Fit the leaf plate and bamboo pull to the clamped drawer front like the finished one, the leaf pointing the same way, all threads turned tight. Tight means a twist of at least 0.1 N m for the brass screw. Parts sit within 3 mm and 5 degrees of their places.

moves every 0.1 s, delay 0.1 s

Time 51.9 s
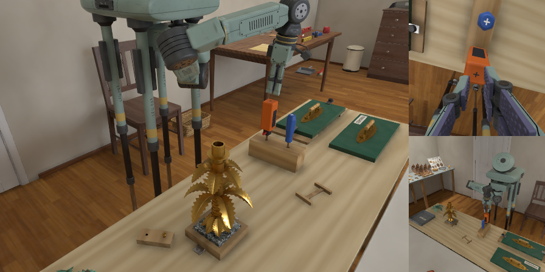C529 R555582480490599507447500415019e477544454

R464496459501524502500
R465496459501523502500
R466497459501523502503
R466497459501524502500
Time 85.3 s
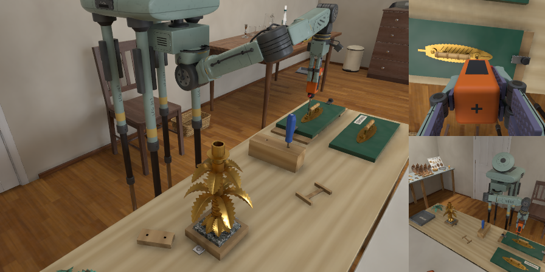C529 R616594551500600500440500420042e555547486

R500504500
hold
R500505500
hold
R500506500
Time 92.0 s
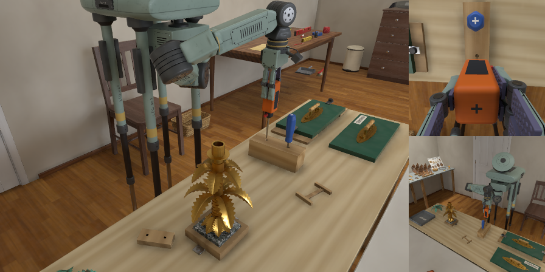C529 R557587486500600502436501423042e478552450

hold
hold
R500502501499499499500
R499506501
R499510501499499500500
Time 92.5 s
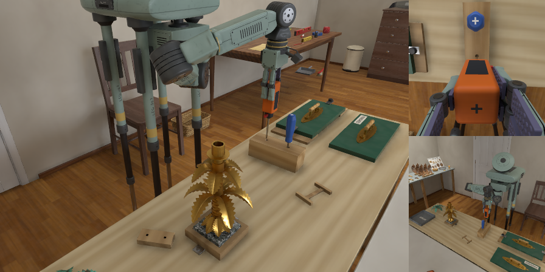C529 R557588486501600501437501423042e477553450

R500513500
R501519500
R500525500
R500524501
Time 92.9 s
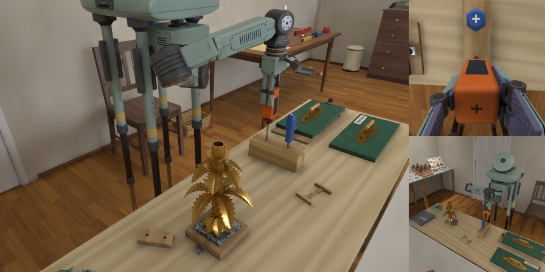C529 R557597486501600500437501422042e477557449

R500520500
R500514500
R500508500
hold
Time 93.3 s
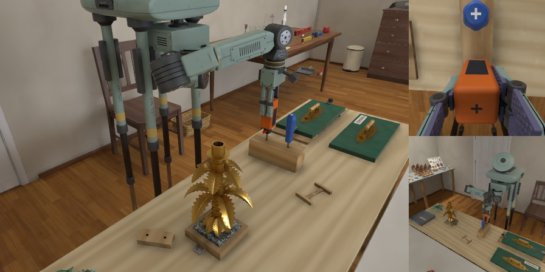C529 R557604486501600500437501422042e477560448

hold
hold
R500500500500500500518
hold
hold
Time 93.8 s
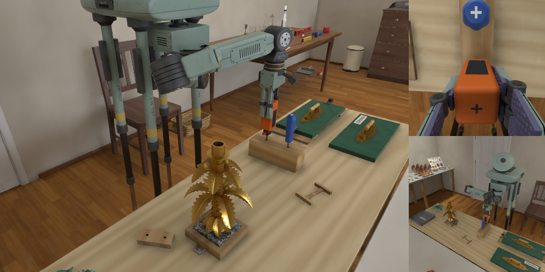C529 R557604486501600500437501422047e477560448

hold
hold
hold
hold
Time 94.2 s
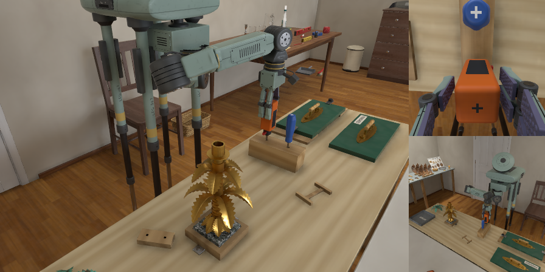C529 R557604486501600500437501422060e477560448

hold
R500490500500500500503
R500479500500500500508
R499468500
R498462501500500500514
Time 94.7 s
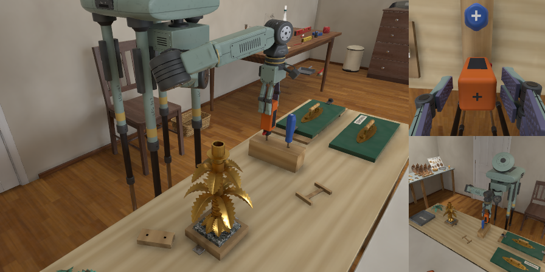C529 R557596486501600500437501422068e477556449

R492466507e499487505
R485474514500500500522
R478484519
R475492522500500501515
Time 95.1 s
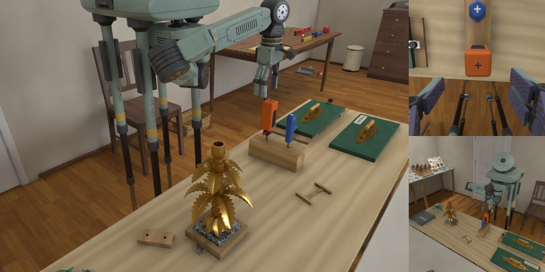C529 R551584491501600500437501422093e474551452

R478497519
R484499513
R491500507
R497500503
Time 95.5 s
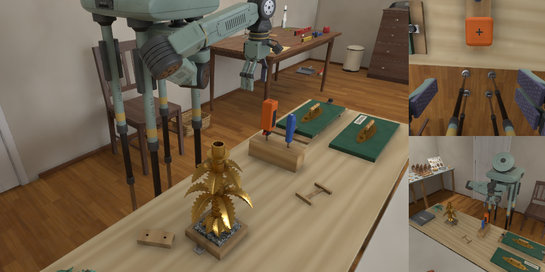C529 R544583498501600500437500422100e470549453

hold
hold
hold
hold
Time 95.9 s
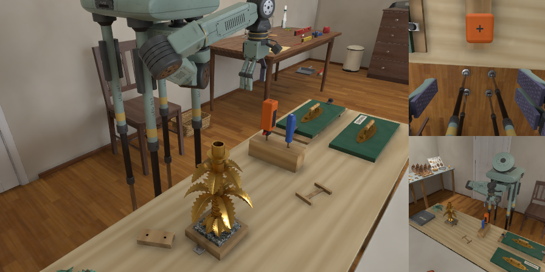C529 R544583498500600500437500422100e470549453

hold
hold
hold
hold
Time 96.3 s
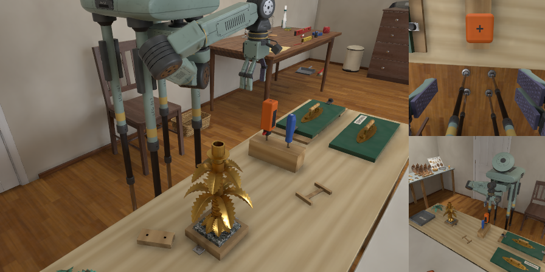C529 R544583498500600500437500422100e470549453

hold
hold
hold
hold
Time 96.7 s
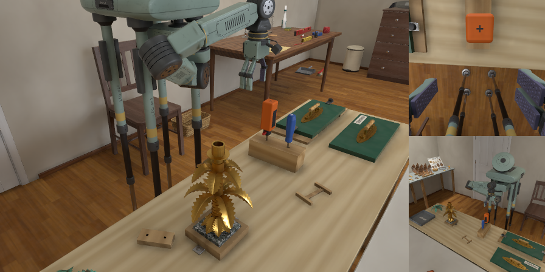C529 R544583498500600500437500422100e470549453

done
